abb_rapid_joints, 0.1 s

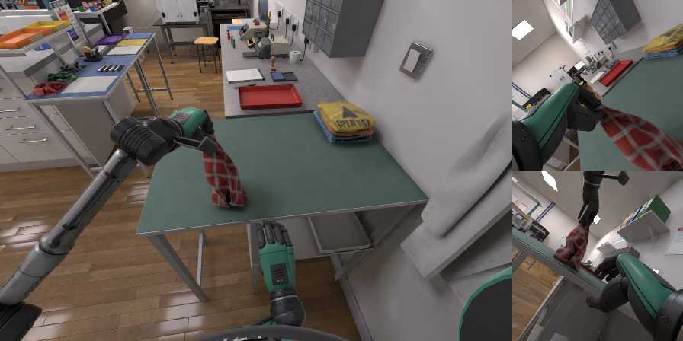R joints -20 30 -51 113 -104 -57 109, 329 -63 915, 85 3 -53, 53 2 85, 44, tips 15 17 124, 21 76 125, 4 76 125, -13 77 121, -27 78 110. L joints 32 29 -36 118 17 -64 30, 535 55 1090, 41 -16 -90, -84 31 -44, 0, tips 17 -47 121, 22 -58 126, 4 -53 124, -13 -51 122, -27 -52 109. Torso joints 364. Base. Head -8 45. Camera 92 -11 1423, 68 -10 -73, -14 -99 0
T_ROB_R: MoveAbsJ [-19.8,30.1,-51.0,112.9,-104.2,-57.3,109.0], vmax, fine, tool0;
T_ROB_R: g_MoveTo 43.8;
T_ROB_R: Set_thumb [15.0,17.3,124.3];
T_ROB_R: Set_index [20.7,75.9,125.2];
T_ROB_R: Set_middle [3.9,76.1,124.9];
T_ROB_R: Set_ring [-12.6,77.0,121.5];
T_ROB_R: Set_little [-27.4,78.5,109.6];
T_ROB_L: MoveAbsJ [31.7,29.5,-35.7,118.0,16.6,-63.5,30.1], vmax, fine, tool0;
T_ROB_L: g_MoveTo 0.0;
T_ROB_L: Set_thumb [16.9,-47.4,121.0];
T_ROB_L: Set_index [22.1,-57.6,125.8];
T_ROB_L: Set_middle [4.1,-53.3,124.3];
T_ROB_L: Set_ring [-12.8,-50.7,121.9];
T_ROB_L: Set_little [-27.4,-52.4,109.5];
Set_torso [364.4];
Set_base [0.0,0.0,0.0];
Set_head [-8.0,45.0];

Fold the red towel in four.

T_ROB_R: g_MoveTo 44.0;
T_ROB_R: Set_thumb [15.2,16.8,124.3];
T_ROB_R: Set_index [20.7,76.6,125.1];
T_ROB_R: Set_middle [3.9,76.2,124.9];
T_ROB_R: Set_ring [-12.6,77.2,121.5];
T_ROB_R: Set_little [-27.2,78.0,109.6];
T_ROB_L: MoveAbsJ [32.9,29.7,-34.9,117.6,17.9,-60.9,28.6], vmax, fine, tool0;
T_ROB_L: Set_thumb [18.0,-65.0,111.9];
T_ROB_L: Set_index [20.2,-42.1,119.7];
T_ROB_L: Set_middle [4.6,-47.4,121.2];
T_ROB_L: Set_ring [-12.8,-50.6,122.0];
Set_base [0.1,0.0,0.0];
